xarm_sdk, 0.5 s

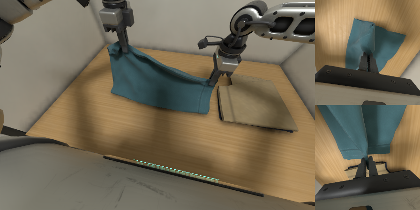R 467 -141 99, -1 0 -100, 100 0 -1, 9. L 474 213 194, -1 0 -100, 100 -1 -1, 4. Base. Head 12 57. Camera 108 14 412, 53 11 -84, 20 -98 0
right.set_servo_cartesian([466.8, -141.2, 99.3, -179.7, 0.1, 89.8])
right.set_gripper_position(68)
left.set_servo_cartesian([474.5, 212.7, 193.7, -179.6, -0.1, 89.5])
left.set_gripper_position(33)
base.move(0.0, 0.0, 0.0)
head.move(11.6, 57.2)

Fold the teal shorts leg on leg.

right.set_servo_cartesian([485.2, -146.1, 82.2, -177.8, 0.0, 89.8])
right.set_gripper_position(47)
left.set_servo_cartesian([528.3, 206.7, 166.3, -180.9, -0.4, 89.4])
left.set_gripper_position(0)
